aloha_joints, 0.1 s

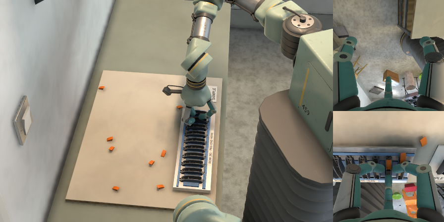R joints 86 80 -120 135 -138 79 1, 273 -364 864, -1 1 -100, -80 -60 1, 19, tips 0 -18 133, 15 9 133, -15 9 132. L joints 107 47 -98 92 -117 115 -84, 522 292 1106, 0 0 -100, 0 -100 0, 142, tips 0 82 147, 71 -41 147, -71 -41 147. Torso joints 419. Base. Camera 722 750 2113, -21 -67 -71, -95 31 -1
[1.864, 0.825, -1.707, 1.605, -2.041, 2.015, -1.467, 1.00, 0.000, 0.082, 0.147, 0.071, -0.041, 0.147, -0.071, -0.041, 0.147, 1.496, 1.401, -2.098, 2.364, -2.410, 1.382, 0.024, 0.14, 0.000, -0.018, 0.133, 0.015, 0.009, 0.133, -0.015, 0.009, 0.132, 0.419, 0.000, 0.000, 0.000]

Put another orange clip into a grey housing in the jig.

[1.864, 0.825, -1.707, 1.604, -2.040, 2.014, -1.467, 1.00, 0.000, 0.082, 0.147, 0.071, -0.041, 0.147, -0.071, -0.041, 0.147, 1.521, 1.381, -2.060, 2.340, -2.358, 1.416, 0.084, 0.14, 0.000, -0.018, 0.133, 0.015, 0.010, 0.133, -0.015, 0.009, 0.132, 0.419, 0.000, 0.000, 0.000]
